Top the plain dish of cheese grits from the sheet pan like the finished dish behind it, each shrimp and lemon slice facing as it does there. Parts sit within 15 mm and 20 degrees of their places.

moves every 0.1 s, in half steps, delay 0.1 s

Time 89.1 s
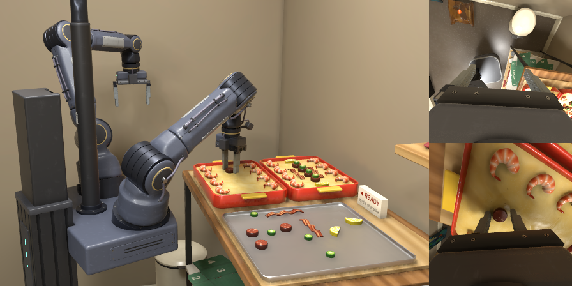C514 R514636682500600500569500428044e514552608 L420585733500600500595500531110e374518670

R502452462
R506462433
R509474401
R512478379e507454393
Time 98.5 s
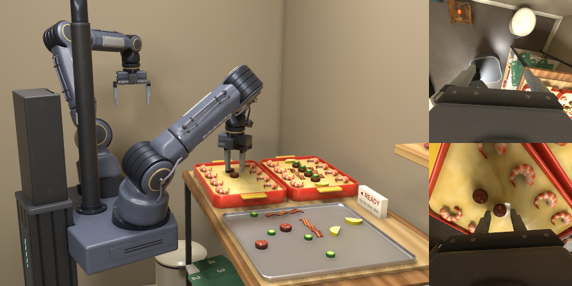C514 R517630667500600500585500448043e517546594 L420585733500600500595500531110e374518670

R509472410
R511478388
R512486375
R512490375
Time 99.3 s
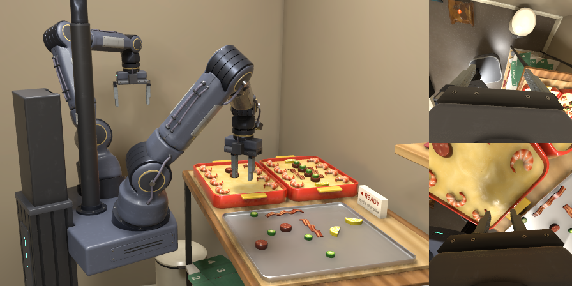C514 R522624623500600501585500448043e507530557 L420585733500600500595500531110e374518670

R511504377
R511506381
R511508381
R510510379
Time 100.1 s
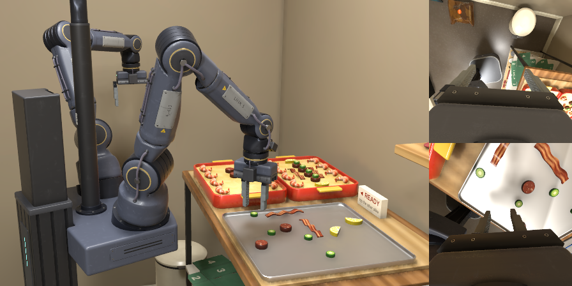C514 R526628573500600501585500448043e477519541 L420585733500600500595500531110e374518670

R510526390
R508530407
R507530431
R504524459
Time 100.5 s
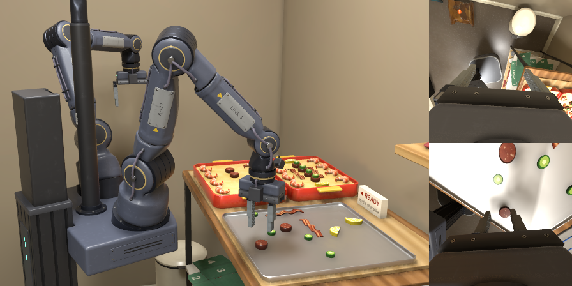C514 R528634552500600501585500448043e475518540 L420585733500600500595500531110e374518670

R501516480
hold
hold
hold
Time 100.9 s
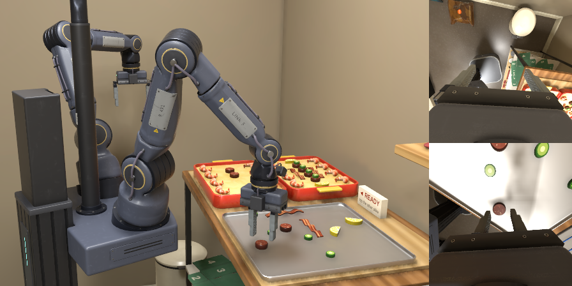C514 R529637548500600500585500448043e478520539 L420585733500600500595500531110e374518670

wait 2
R497498501
hold
R499500502
hold
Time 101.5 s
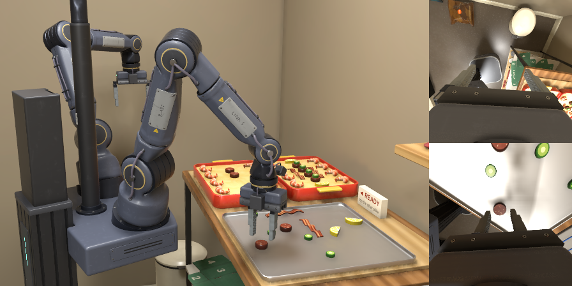C514 R529637548500600500585500448043e478519539 L420585733500600500595500531110e374518670

hold
R497518501
R497534501
R497534501
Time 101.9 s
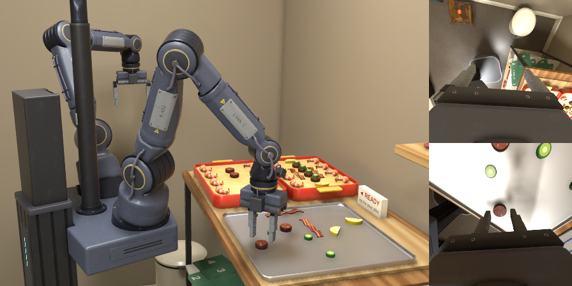C514 R529639549500600500585500448043e479520538 L420585733500600500595500531110e374518670

R498522499
hold
hold
hold
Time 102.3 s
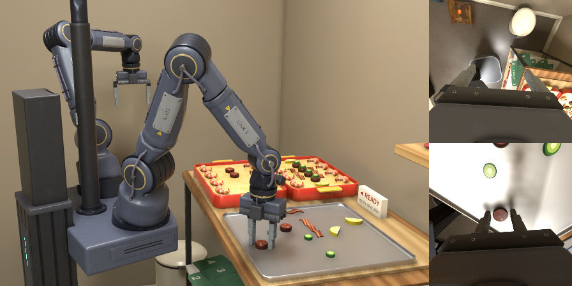C514 R529643549500600500585500448043e483522536 L420585733500600500595500531110e374518670

R498500499500500500485
hold
hold
hold
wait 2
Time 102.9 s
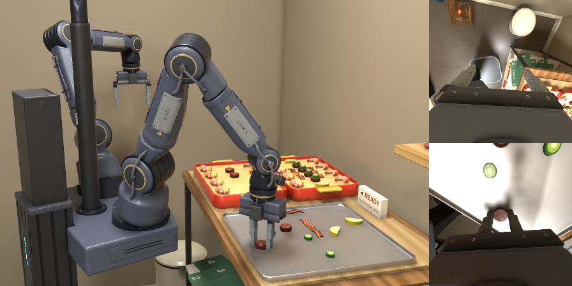C514 R529643549500600500585500448032e483522536 L420585733500600500595500531110e374518670

hold
hold
R499474502
R500452509
R497444532
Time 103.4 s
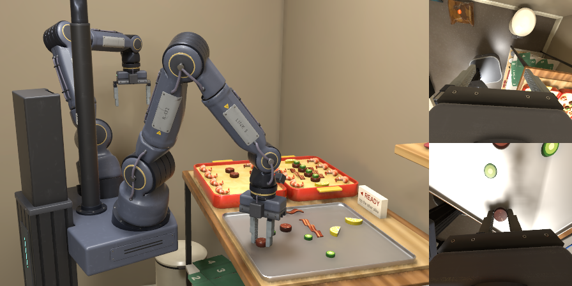C514 R529640549500600500585500448030e482522537 L420585733500600500595500531110e374518670

R493456557
R491462586
R491468604
R490474613
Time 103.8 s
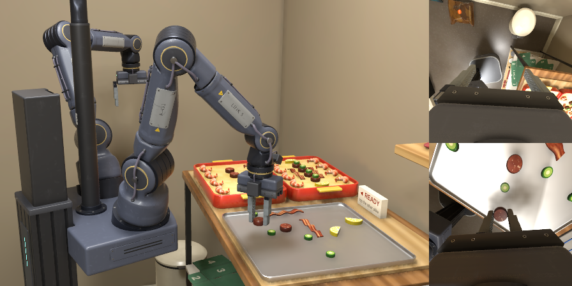C514 R528631563500600500585500448031e475518541 L420585733500600500595500531110e374518670

R489480612e537512495
R489484612
R490486613
R490488614
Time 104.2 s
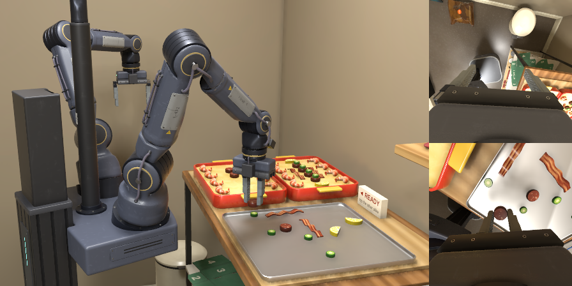C514 R526627586500600500585500448030e482520540 L420585733500600500595500531110e374518670

R490488613
R490490613
R489494612
R489496612
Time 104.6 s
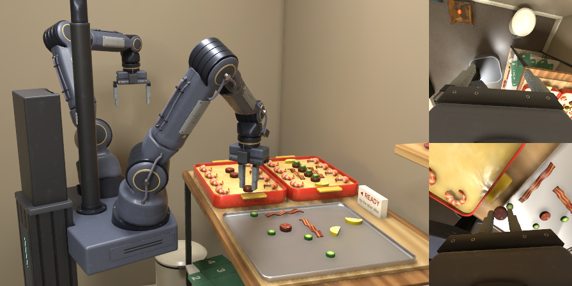C514 R524625610500600500586500448030e497526546 L420585733500600500595500531110e374518670

R490498610
R490500614e559538581
R490504614
R489506607
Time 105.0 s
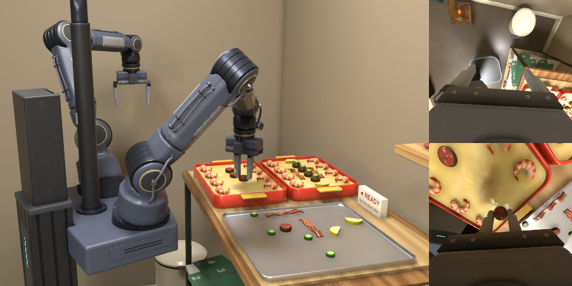C514 R522625634500600500585500448030e510532561 L420585733500600500595500531110e374518670

R491510599
R493516578
R494524558
R497532532
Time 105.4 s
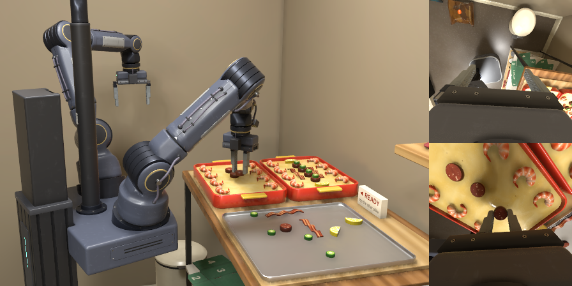C514 R520628653500600499585500448030e517540579 L420585733500600500595500531110e374518670

R497536514
R499530502
R499522497
R499510497
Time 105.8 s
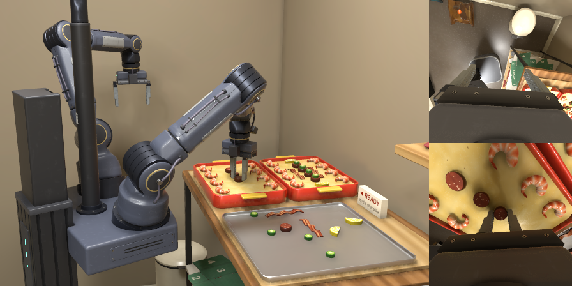C514 R520635656500600500585500448030e518543585 L420585733500600500595500531110e374518670

hold
hold
R499498497
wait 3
R500498500500500500514
hold
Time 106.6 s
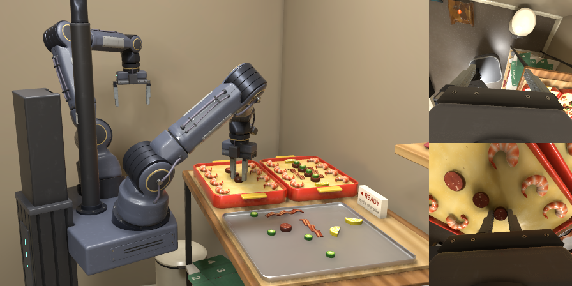C514 R520635656500600500585500448030e518544585 L420585733500600500595500531110e374518670

hold
hold
hold
hold
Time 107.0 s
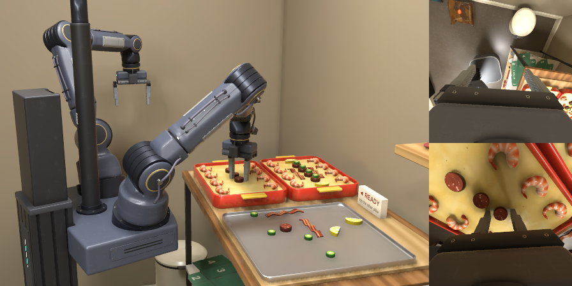C514 R520635656500600500585500448044e519544585 L420585733500600500595500531110e374518670

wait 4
R498498495
hold
hold
hold
R500480496
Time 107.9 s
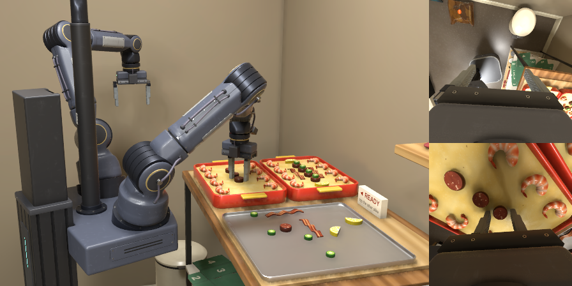C514 R520635656500600500585500448044e518543585 L420585733500600500595500531110e374518670

R502462488
R510458464
R520466436
R532476409
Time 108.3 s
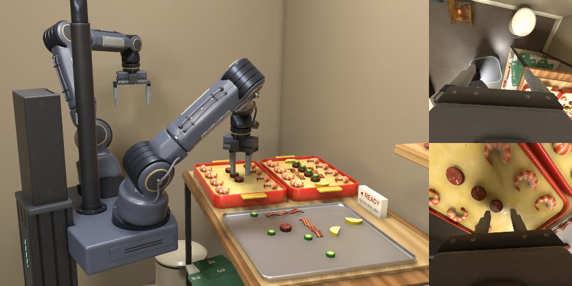C514 R521628651500600500585500448044e517540581 L420585733500600500595500531110e374518670

R537484391
R540492381e476476404
R540496381e472480411
R542502377e465480416
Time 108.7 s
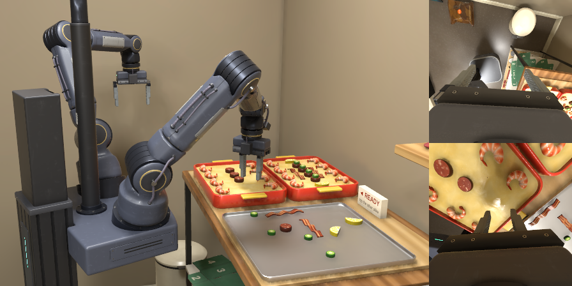C514 R529626629500600500585500448044e512534563 L420585733500600500595500531110e374518670

R539506383
R540510381
R540514381
R540518381
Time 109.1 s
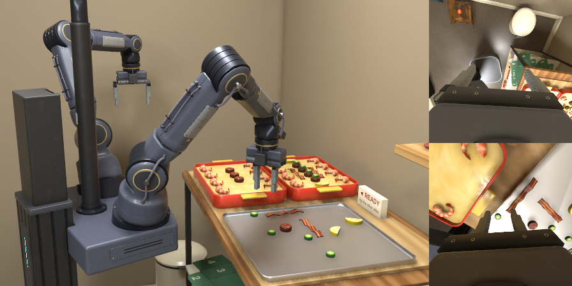C514 R538627605500600500585500448044e504530547 L420585733500600500595500531110e374518670

R539522383
R535526394
R530528409e493508469
R520528436
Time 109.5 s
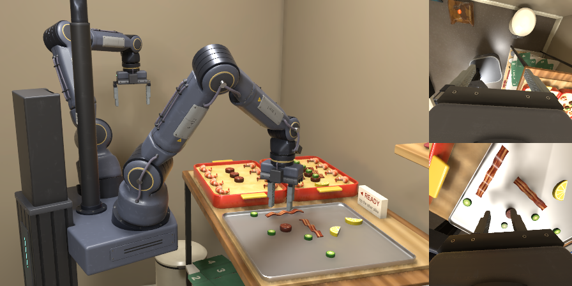C514 R546632582500600500585500448044e498529539 L420585733500600500595500531110e374518670

R512526459
R506514480
hold
hold
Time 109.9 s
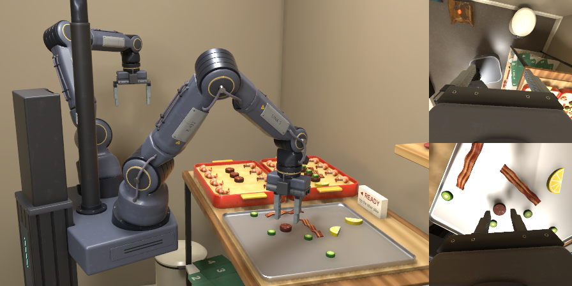C514 R549637574500600500586500448044e499531535 L420585733500600500595500531110e374518670

hold
R498500499
hold
R497500501
R497500501
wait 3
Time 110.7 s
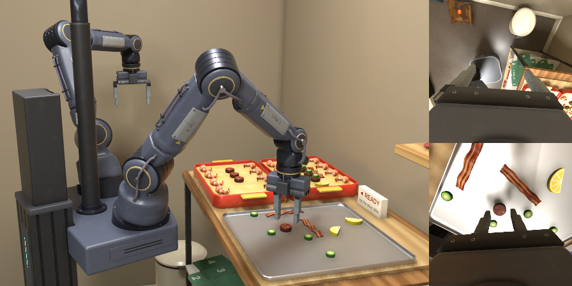C514 R549637574500600500585500448044e499531536 L420585733500600500595500531110e374518670

R496516500
R496534500
R496534500
R500520500
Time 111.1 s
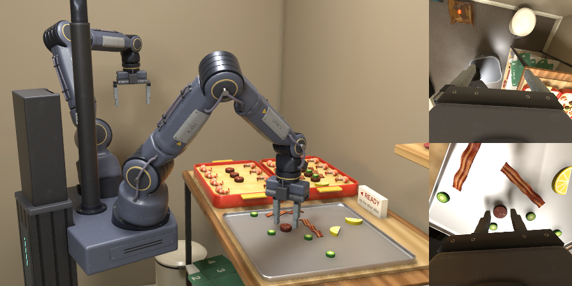C514 R548642574500600500585500448044e501532536 L420585733500600500595500531110e374518670

R498508499
hold
hold
hold
hold
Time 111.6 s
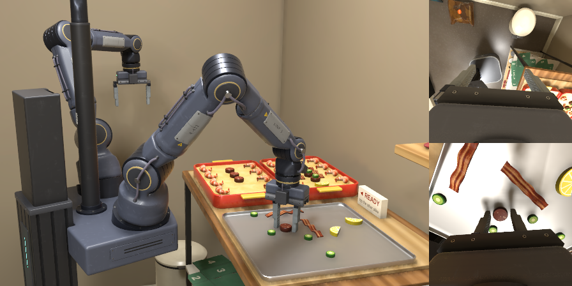C514 R548643574500600500585500448044e503534536 L420585733500600500595500531110e374518670

hold
hold
hold
R498498499500500500485
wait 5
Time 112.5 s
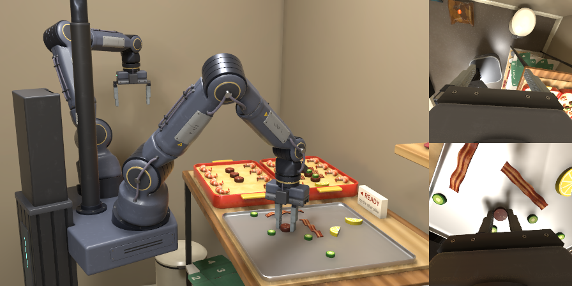C514 R548643574500600500585500448031e503534536 L420585733500600500595500531110e374518670

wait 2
R499474502
R496450507
R487444529
R476452555
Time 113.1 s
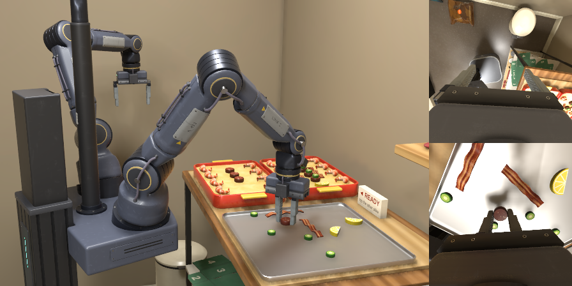C514 R548637576500600500585500448031e500532536 L420585733500600500595500531110e374518670

R469464581
R464468599
R459474607e523504530
R457478606e530508534
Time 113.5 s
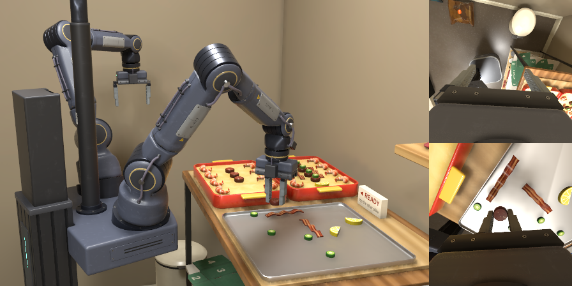C514 R541630593500600500585500448031e499529541 L420585733500600500595500531110e374518670

R457482606e534512543
R459486607
R459490607
R459494607
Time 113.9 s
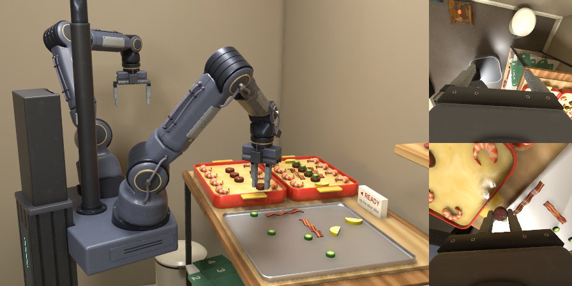C514 R533626616500600499585500448031e506531550 L420585733500600500595500531110e374518670

R459500603
R464506594
R470512575
R478520554e523522546
